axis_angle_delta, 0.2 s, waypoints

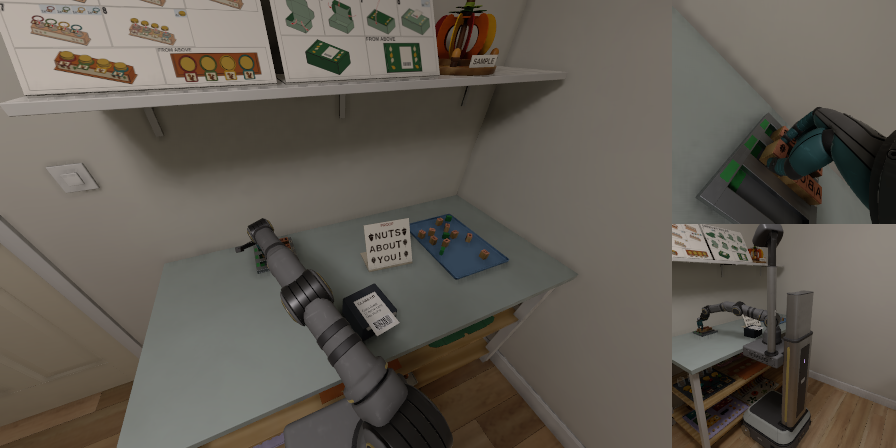R 721 158 46, 5 0 -100, 100 -2 5, 11, tips 12 23 104, 13 54 105, 6 38 53. Base. Camera 21 128 676, 74 -28 -62, -36 -93 0

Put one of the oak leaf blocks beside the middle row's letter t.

position: 0.0 -0.1 -1.0; gripper: 0.0; thumb: 0.1 1.0 -0.3; index: 0.1 -0.9 -0.2; middle: 0.0 0.0 0.0
base: 0.0 0.0 0.0
